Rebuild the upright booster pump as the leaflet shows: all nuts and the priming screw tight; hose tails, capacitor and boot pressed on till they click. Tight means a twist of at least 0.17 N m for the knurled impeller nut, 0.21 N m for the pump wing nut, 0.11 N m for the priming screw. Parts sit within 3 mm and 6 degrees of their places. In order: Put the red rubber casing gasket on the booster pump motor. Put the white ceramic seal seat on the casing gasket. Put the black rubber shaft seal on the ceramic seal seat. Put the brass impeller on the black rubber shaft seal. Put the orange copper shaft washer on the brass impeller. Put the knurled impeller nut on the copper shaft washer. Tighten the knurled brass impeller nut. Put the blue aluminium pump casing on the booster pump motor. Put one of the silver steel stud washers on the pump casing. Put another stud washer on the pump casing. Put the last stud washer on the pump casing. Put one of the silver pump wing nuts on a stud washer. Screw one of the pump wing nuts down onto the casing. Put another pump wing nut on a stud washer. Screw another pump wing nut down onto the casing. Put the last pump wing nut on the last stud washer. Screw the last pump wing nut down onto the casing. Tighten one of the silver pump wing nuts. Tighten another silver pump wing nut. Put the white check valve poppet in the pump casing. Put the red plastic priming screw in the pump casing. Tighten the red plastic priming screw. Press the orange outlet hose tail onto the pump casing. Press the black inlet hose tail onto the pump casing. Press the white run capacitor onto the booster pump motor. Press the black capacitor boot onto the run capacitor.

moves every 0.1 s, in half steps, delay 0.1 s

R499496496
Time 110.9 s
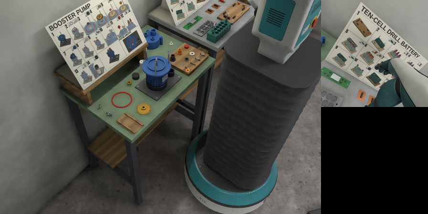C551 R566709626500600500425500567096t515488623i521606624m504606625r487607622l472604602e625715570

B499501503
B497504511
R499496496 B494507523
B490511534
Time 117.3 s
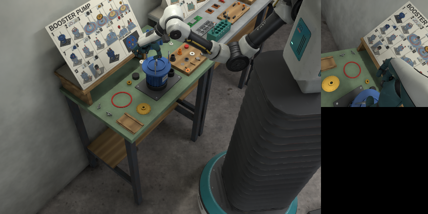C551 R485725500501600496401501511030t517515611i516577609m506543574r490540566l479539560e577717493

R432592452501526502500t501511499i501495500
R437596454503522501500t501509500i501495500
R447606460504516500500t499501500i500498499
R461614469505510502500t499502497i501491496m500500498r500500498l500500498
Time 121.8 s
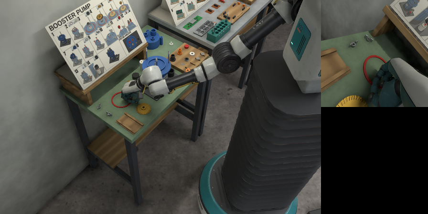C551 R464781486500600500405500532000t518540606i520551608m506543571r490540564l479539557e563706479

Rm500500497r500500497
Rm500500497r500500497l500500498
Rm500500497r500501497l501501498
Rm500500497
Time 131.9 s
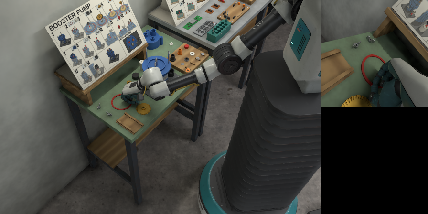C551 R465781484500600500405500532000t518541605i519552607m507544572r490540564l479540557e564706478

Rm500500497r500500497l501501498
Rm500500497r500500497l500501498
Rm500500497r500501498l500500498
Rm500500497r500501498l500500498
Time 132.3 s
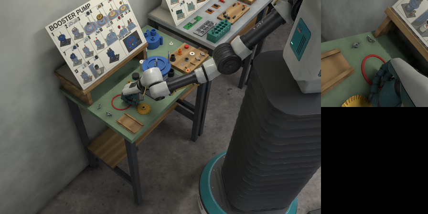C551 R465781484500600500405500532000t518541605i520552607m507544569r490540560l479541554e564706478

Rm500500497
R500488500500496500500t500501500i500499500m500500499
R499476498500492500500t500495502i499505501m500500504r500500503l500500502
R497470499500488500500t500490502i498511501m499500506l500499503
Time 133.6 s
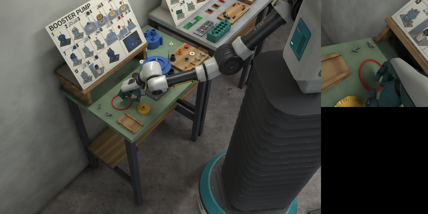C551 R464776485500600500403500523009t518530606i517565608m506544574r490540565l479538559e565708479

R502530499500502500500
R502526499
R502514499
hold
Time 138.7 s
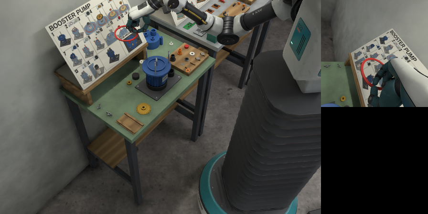C551 R475706520483598494403482482000t517536606i519552608m507545564r490542558l478541552e571706521

R601554524501464502500
R594570498500464500500
R582578480500468500500
R567574476500474500500
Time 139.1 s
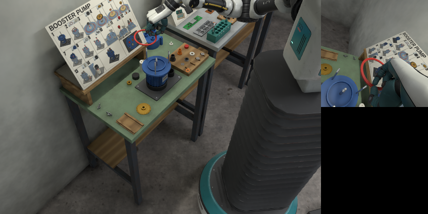C551 R494717524483598492411481459000t517536606i519552608m507545564r490542558l478541552e595700549

R543560482498482501500
R522548491500488500500
R507526496500494500500
hold
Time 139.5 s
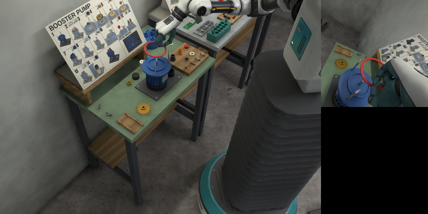C551 R501728522484598490416481449000t517536606i519552608m507545564r490542558l478541552e606697554

hold
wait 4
R498498496
hold
Rt501503500i501495497
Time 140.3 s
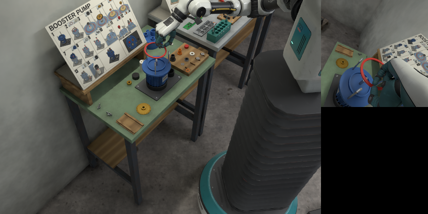C551 R501729522484598490416481449000t517536606i519552608m507545564r490542558l478541552e606698554

hold
hold
R501500497498500496500
R503504496495500491500t501505498
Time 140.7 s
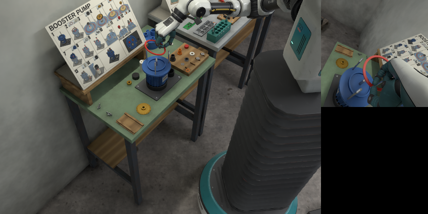C551 R501729522484598490416481449000t518535607i519552608m507545564r490542558l478541552e606698553

R503508496492500484500
R502508495491500482500
R502508495493500486500
R503508496
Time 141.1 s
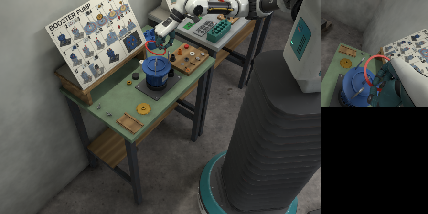C551 R502730521492599486415486450000t518535607i519551608m507545564r490542558l478541552e604699552

R502510499
R501510497
R501510497500500500500
R501510497
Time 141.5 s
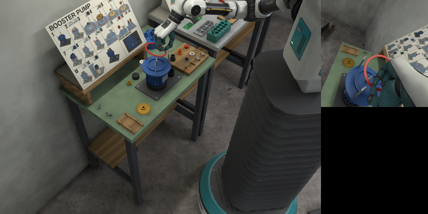C551 R502733521495599484414488450000t518535607i519551608m507545564r490542558l478541552e603700551

R501510497
R501510497
R501510497
R501510497
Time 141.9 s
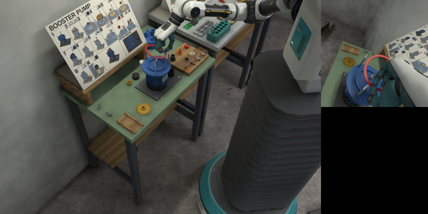C551 R502735521495599484414488450000t518535607i519551608m507545564r490542558l478541552e603702549

R501510497
R501510497
R499510498
R499510498
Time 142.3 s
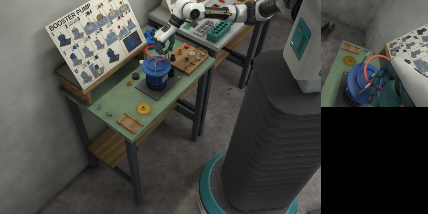C551 R502738521495599484414488450000t518535607i519551608m507545564r490542558l478541552e603703548

R499510498
R502510499
R502510499
R501510497t500506497i501496498
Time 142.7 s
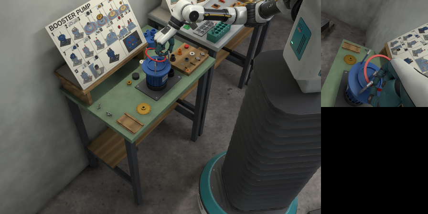C551 R502740521495599484414488450000t518535607i519551608m507545564r490542558l478541552e603704547

R501510497
R501510497
R501510497
R501510497
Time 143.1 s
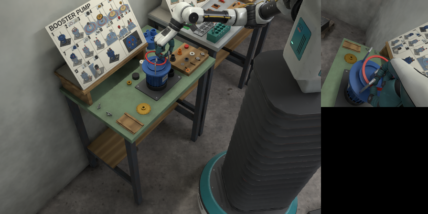C551 R502743521495599484414488450000t518536607i520552608m507545564r490542558l478541552e604705546

R501510497
R501510497
R501510497
R501510497
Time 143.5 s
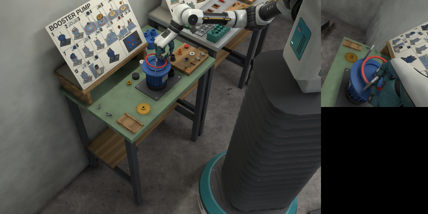C551 R502745521495599484414488450000t518536607i520552608m507545564r490542558l478541552e604707544

R501496497
hold
hold
hold
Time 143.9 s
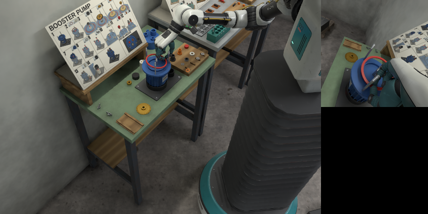C551 R502745521495599484414487450000t518536607i520552608m507545564r490542558l478541552e604707544

hold
hold
R499500498
R500504500
R502508499
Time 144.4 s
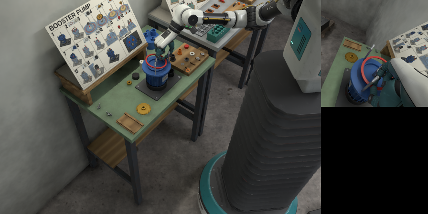C551 R502745521495599484414488450000t518536607i520552608m507545564r490542558l478541552e604707544

R501496497
hold
hold
hold
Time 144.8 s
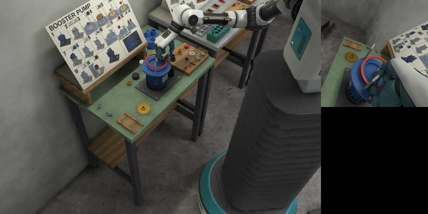C551 R502745521495599484414487450000t518536607i520552608m507545564r490542558l478541552e604707544

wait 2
R499500498
R502504499
R502508499
R504512498
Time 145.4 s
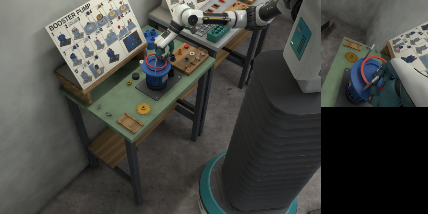C551 R502745521495599484414487450000t518536607i520552608m507545564r490542558l478541552e604707544

R499498498
R500496496
hold
hold
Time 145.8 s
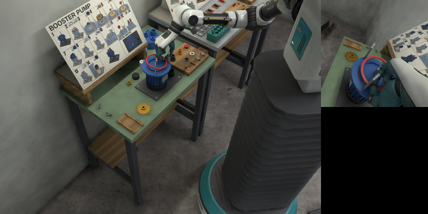C551 R503746521495599484414487450000t518536607i520552608m507545564r490542558l478541552e604707544

hold
hold
hold
R499496498495500498500
R498496496487498496500
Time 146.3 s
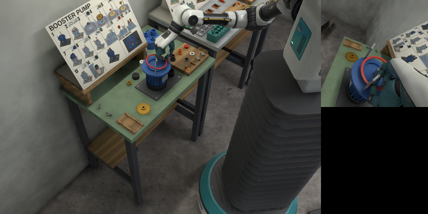C551 R503746521495599483414487450000t518536607i519552608m507545564r490542558l478541552e604707544

R498496496481498494500
R499498498479498495500
R499500498485500497500
R499502498
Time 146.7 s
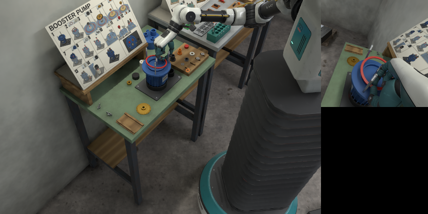C551 R502746520498596472414484451000t518536607i520552608m507545564r490542558l478541552e603705546

R501504497
R501506497
R501506497
R501498497
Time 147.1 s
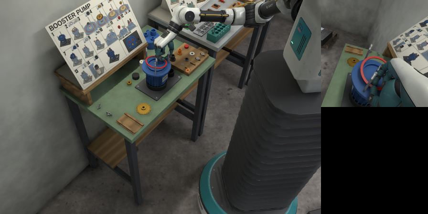C551 R502747520498595470414483452000t518536607i520552608m507545564r490542558l478541552e603705546

hold
hold
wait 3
R500496496499500498500
R498498496493500495500t501504497i500497498
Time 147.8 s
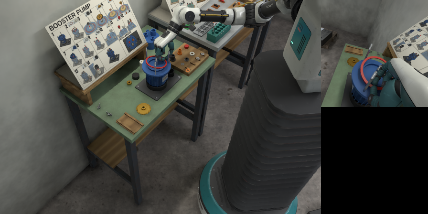C551 R502747520498595470414483452000t518536607i519552608m507545564r490542558l478541552e603705546

R499500498486500491500t501504498m500499502r500500501l500500501
R499500498486500491500t501503498i500498498m500499503r500500502l500499502
Rm500499503r500500503
Rt500502499i500498499m500500503l501499502
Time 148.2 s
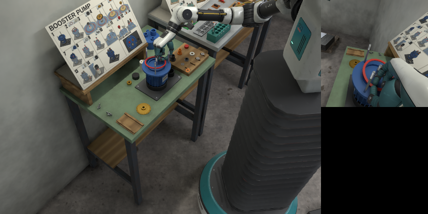C551 R502747520502593463413483453000t518536607i519552608m507544566r490542559l478541553e601704546

Rm500500503r500499502l501499502
Rr500499502
Rm500500502l500500502
Rr500500502
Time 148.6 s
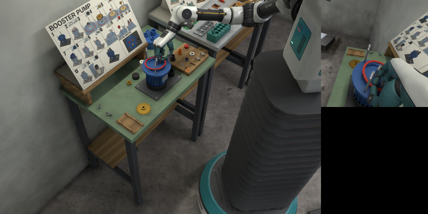C551 R502747520503593462413484453000t518536606i519552609m507543570r490541562l479539556e601704546

Rm500500502
hold
R501498497
R503500496l501500501
R506502495t500501500
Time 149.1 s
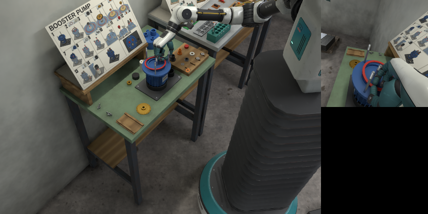C551 R502747520503593462413484453000t518536606i519552609m507543571r490541563l478540557e601704546

R507502492
hold
R501496497
R503496496
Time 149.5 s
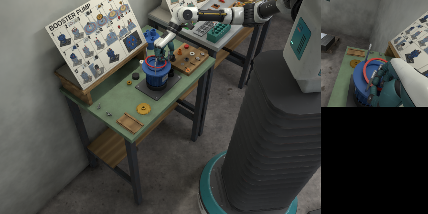C551 R503748520503593462413484453000t518536607i519552608m507543572r490541564l479540558e602704546

hold
hold
hold
hold
R502498495496500497500
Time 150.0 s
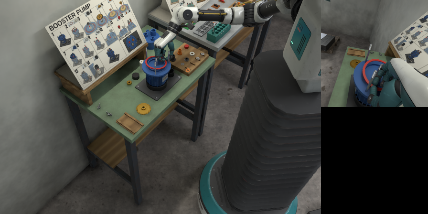C551 R503748520503593462413484453000t518536607i519552609m507543572r490541564l479540558e602704547

R503498492490500494500
R503498492486498491500
R503498492489498492500
hold
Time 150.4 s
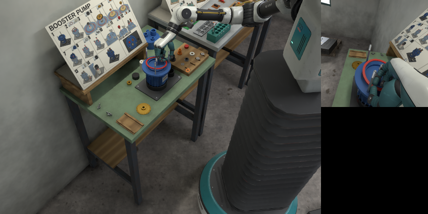C551 R504748519506590456413484454000t518536607i519552609m507543572r490541564l479540558e601704547

hold
R501496493499500498500
hold
hold
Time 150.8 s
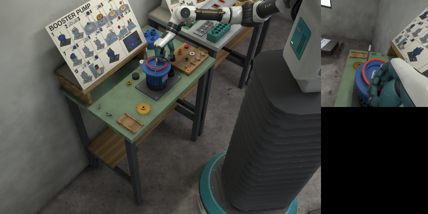C551 R504748519508589454412484454000t517536607i519552609m507543572r490541564l479540558e600704546

R500496496t500501499i500499499
R501494497t500501500
R501490502503500501500t500499500i500501500
R500486504t500497500i499504500
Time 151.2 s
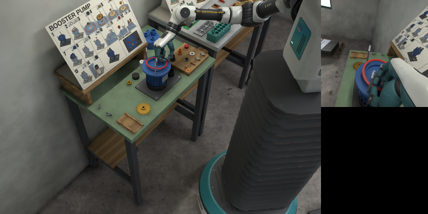C551 R504747519508589454412484454000t517535607i519552608m507543572r490541564l479540558e600704546

R500484504t500494500i499506500
R502486504t500497500i499508500m500500501r500500501l500500501
R502490504t500501500m500500502r500500502
hold
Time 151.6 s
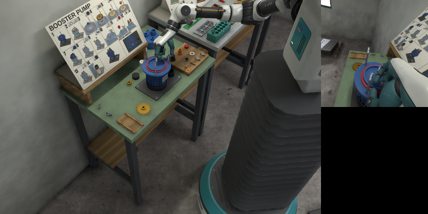C551 R504745520508589455413484454005t517531607i518559608m507543572r490541564l479540558e600702548

Rl500499501
R501496497
Ri500500499
R502492499
R502482504
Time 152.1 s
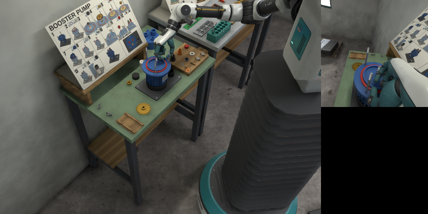C551 R504745520508589455412484454004t517533607i518561608m507543574r490541566l479539560e600702548

R502470508
R503456510
R502448508m499500501
R502440504
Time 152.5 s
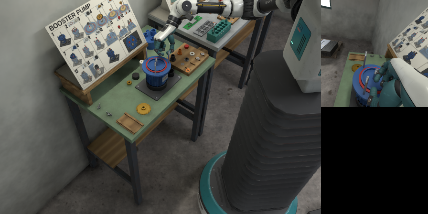C551 R504739522507589455412484454004t517533607i518561607m507543574r490541566l479539560e601699551

R512456514503508496500
R532484535511524490500
R550520557518540482500
R561544565525550478500
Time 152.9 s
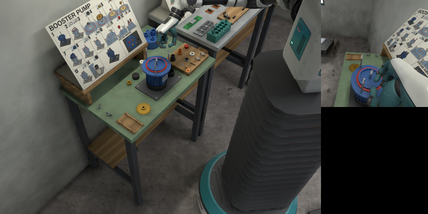C551 R508733527507591458408490462004t517533607i518561608m506543574r490541566l479539560e604690559

R562558567529556478500
R560560563530556480500
R558562562530556484500
R558562564530554489500
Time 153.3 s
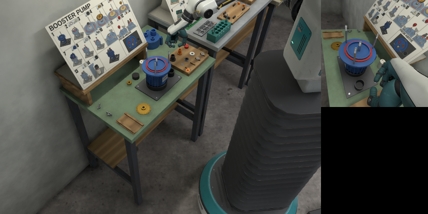C551 R519745540508596473400507497004t517533607i518561608m506543574r490541566l479539560e615674568

R563564569531552495500
R567566571531550499500
R567568571527544504500
R560564568522536507500
